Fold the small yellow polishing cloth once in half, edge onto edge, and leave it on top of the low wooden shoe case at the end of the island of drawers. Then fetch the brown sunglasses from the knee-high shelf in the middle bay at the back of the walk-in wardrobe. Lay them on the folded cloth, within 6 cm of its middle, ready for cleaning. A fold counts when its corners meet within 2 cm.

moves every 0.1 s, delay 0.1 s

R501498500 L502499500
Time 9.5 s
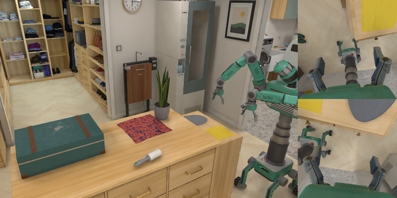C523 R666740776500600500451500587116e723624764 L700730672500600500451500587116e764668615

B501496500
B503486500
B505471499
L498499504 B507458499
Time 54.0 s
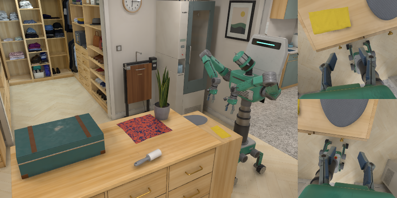C523 R649746804481598491458500591061e643643879 L677746742481598492458500591062e724646692

B500430487
B501428487
B501427487
B500427487
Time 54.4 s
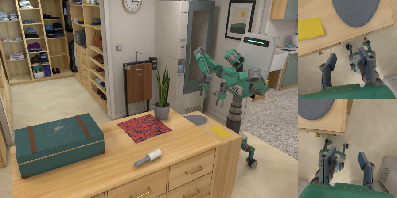C523 R636746836481598492461500592061e632643912 L662746773481598492462500592062e707647722

B500428487
B500428487
B500430488
B500431488
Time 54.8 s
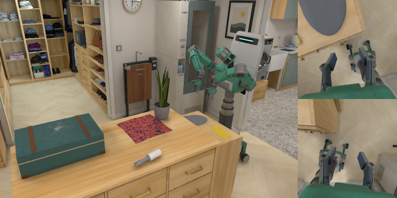C523 R624746870481598493465500594061e623642945 L647746806481598493466500594062e690647752

B501433488
B501435488
B500438489
B500442490
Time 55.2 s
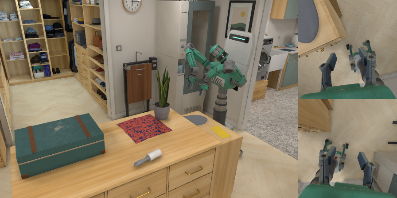C523 R613746901481598494469500595061e616643976 L634746837480598494469500595062e676647780

B500446490
B500449491
B500454492
B501459493
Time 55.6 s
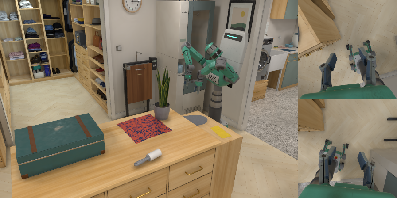C523 R606746927480598494471500596061e611642999 L626746862480598494472500596062e666647803

B501464493
B500468494
B500473495
B500479497
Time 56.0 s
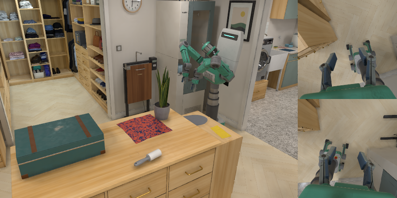C523 R602746944480598494473500596061e609642999 L620746878480598494474500596062e660647817

B500485498
B500491498
hold
B503500500
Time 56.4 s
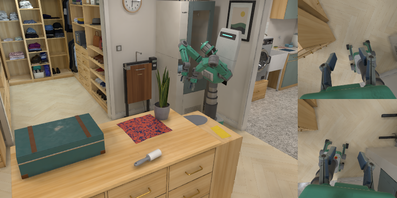C523 R601746950480598494474500597061e608642999 L618746885480598495474500597062e658647822

B507499500
B511497500
B516495500
B521494499
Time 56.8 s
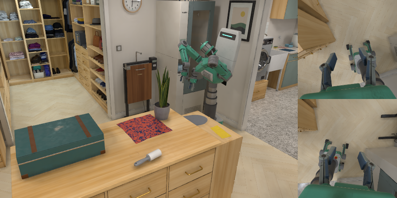C523 R597746949480598495474500597061e603643999 L615746883480598495474500597062e653647822

B525493499
B529492499
B533491499
B537490498
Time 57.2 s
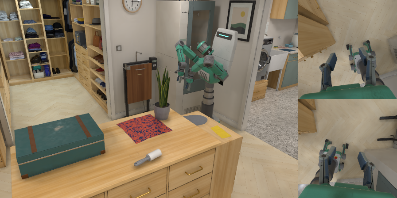C523 R585746950480598495474500597061e591643999 L602746884480598495475500597062e640647823

B541489498
B545488499
B548488499
B552487498
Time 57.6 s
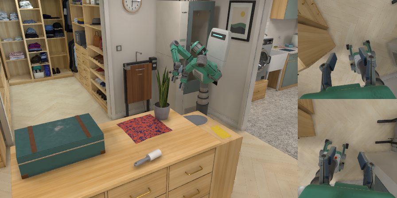C523 R568746950480598495475500597061e576643999 L586746885480598495475500597062e625647823

B555485497
B558484498
B561484498
B563483498
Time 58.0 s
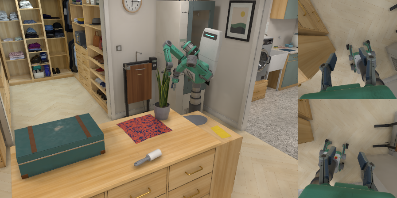C523 R544746951480598495475500597061e552643999 L560746885480598495476500597062e599647823

B565483497
B567482497
B568482497
B569481498
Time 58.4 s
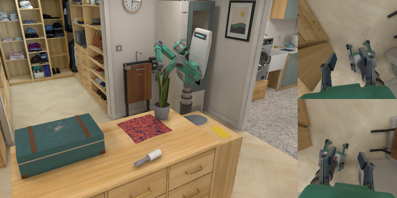C523 R510746953480598495476500597061e515643999 L526746887480598495477500597062e560647825

B570481498
B571481497
B571481497
B572481498
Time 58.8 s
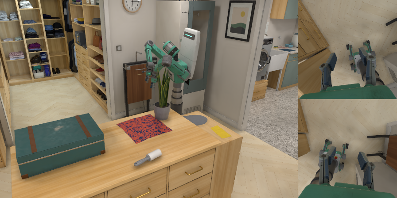C523 R478746955480598495477500597061e483643999 L493746889480598495477500597062e527647826

B572481498
B570481497
B570481497
B569482497
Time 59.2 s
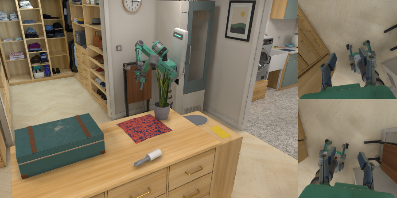C523 R445746957480598496478500597061e451642999 L460746890480598496478500598062e493647828

B567482498
B565482498
B564483498
B561484497
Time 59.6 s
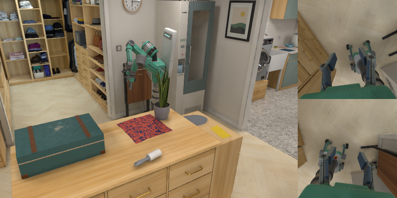C523 R415746959480598496478500598061e422642999 L429746893480598496479500598062e463647829

B559484497
B556485498
B552486498
B549487498
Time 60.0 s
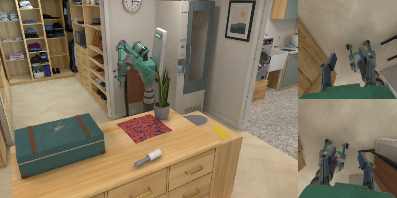C523 R388746961480598496479500598061e397642999 L402746895480598496480500598062e436647831

B546488499
B543489499
B539489498
B535490498
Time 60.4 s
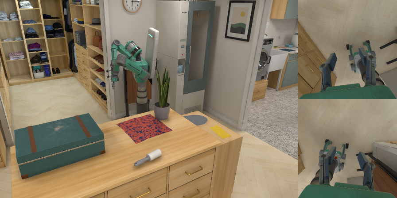C523 R370746962480598496479500598061e382642999 L384746896480598496480500598062e420647832

B531492499
B526493499
B522494499
B518496500
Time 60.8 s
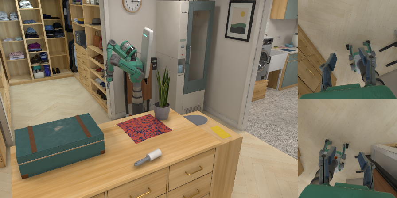C523 R354746964480598496480500598061e365642999 L368746898480598496480500598062e403647833

B513497500
B508498500
hold
B502500499
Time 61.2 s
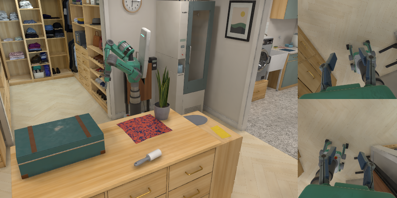C523 R349746964480598496480500598061e361642999 L363746898480598496480500598062e399647833

B504500497
B509500495
B513501493
B517501491
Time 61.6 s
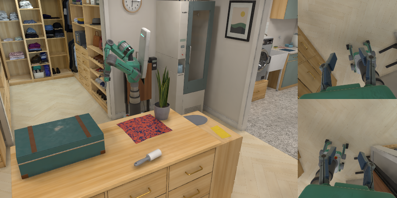C523 R348746965480598496481500598061e360642999 L361746898479598496481500598062e396647833

B521502489
B525502487
B529502485
B532502484
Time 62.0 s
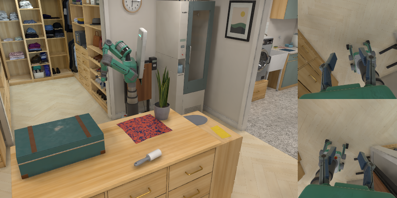C523 R338746966480598497485500599061e352643999 L348746899479598497485500599062e379647833

B535502482
B539502479
B543503477
B546503476
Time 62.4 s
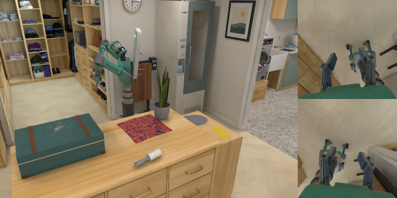C523 R324746968479598498491500600061e341643999 L330746901479598498491500600062e355647833

B549503475
B552503473
B554503471
B557502470
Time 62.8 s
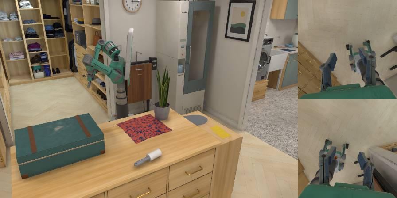C523 R304746973479598500499500600061e327643999 L305746905479598500499500600062e324647836

B560503469
B563503467
B565503466
B566503465
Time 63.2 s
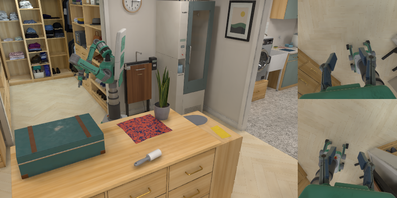C523 R280746981480598502509500600061e309643999 L275746913479598502509500600062e286647843

B568503464
B569503464
B571504463
B572504462
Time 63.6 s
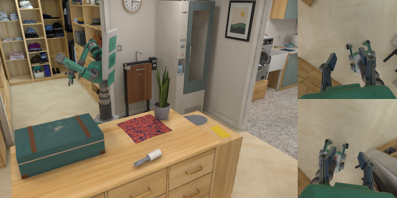C523 R259746991480598504518500598061e296642999 L246746925480598504518500598062e256647852

B573503461
B574503462
B575503461
B575503461
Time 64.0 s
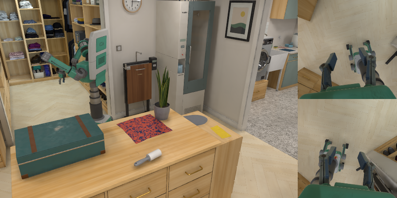C523 R230746999480598507531500595061e273643999 L209746944480598507531500595062e203647873

B575503461
B574504461
B574504461
B573503461
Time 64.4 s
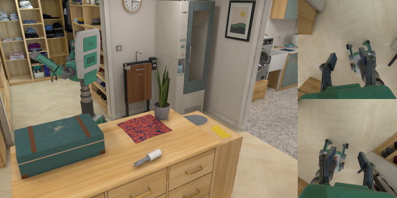C523 R207746999481598509542500591061e256643999 L178746966481598509543500590062e164647897

B573503462
B572503463
B570503463
B568503464
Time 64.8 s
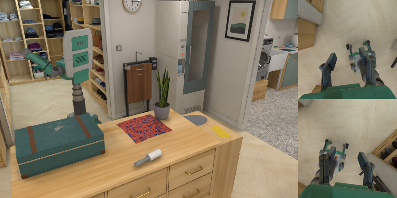C523 R186746999483598511553500585061e241643999 L150746991483598511553500585062e128647923

B568503464
B566503465
B564503467
B561503468
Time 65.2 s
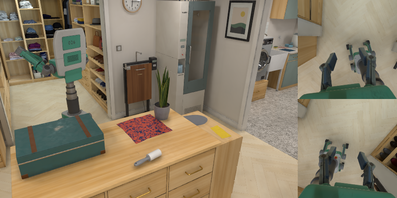C523 R169746999484598513562500579061e229643999 L127746999484598513562500579062e099647951

B559503469
B556503470
B553503472
B551503474
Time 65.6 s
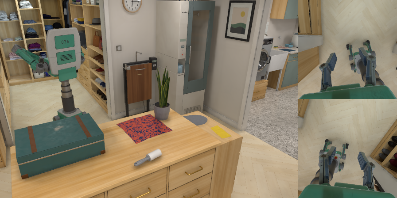C523 R157746999485598514569500573061e221642999 L110746999485598514569500572062e076647978

B548503475
B544503476
B541502478
B538502480
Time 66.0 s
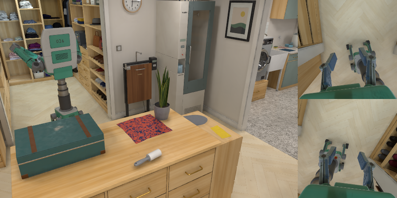C523 R149746999486598515574500568061e216642999 L099746999486598515574500567062e063647995

B535502482
B531502484
B527502486
B523502488
